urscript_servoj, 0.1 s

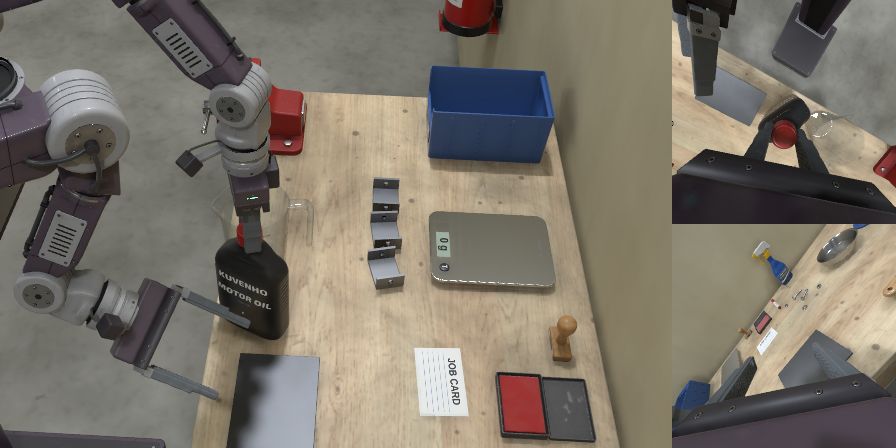R joints -27 74 135 -154 85 51, 456 -114 165, 86 -5 -51, -35 -78 -52, 95. L joints -15 49 90 0 41 -149, 473 74 217, 0 0 -100, -28 96 0, 38. Torso joints 919. Camera 615 -766 1145, -1 68 -73, 100 5 3
servoj([-0.4738, 1.2865, 2.3638, -2.6866, 1.4902, 0.8927]) # right
rq_move(35) # right
servoj([-0.2695, 0.8550, 1.5788, 0.0002, 0.7090, -2.5919]) # left
rq_move(166) # left
set_torso([0.919])

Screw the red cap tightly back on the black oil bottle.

servoj([-0.4733, 1.2870, 2.3616, -2.6871, 1.4885, 0.8909]) # right
servoj([-0.2703, 0.8594, 1.5754, 0.0010, 0.7070, -2.5922]) # left
rq_move(94) # left
